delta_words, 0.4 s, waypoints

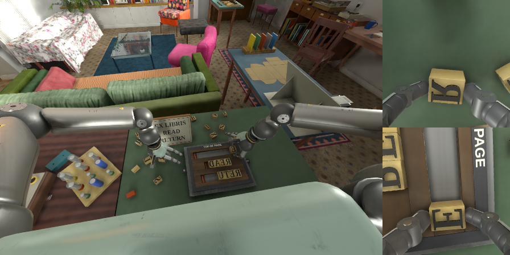R 229 624 302, -23 97 10, -13 -13 98, 33, tips 0 -25 145, 23 93 137, 0 26 147, -23 91 138. L -159 655 268, 3 100 0, -99 3 12, 33, tips 0 26 145, 23 -102 130, 0 -25 146, -23 -102 130. Base. Head -9 54. Camera 682, 0 81 58, 100 0 0

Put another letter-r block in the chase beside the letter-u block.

R right 2 down 5 away 3 tipnear 5 tipright 1 open 3t500498500i500500500m500501500r500500500 L up 7 cw 1 close 15t500498499i500509507m500504499r500507506 B500500500
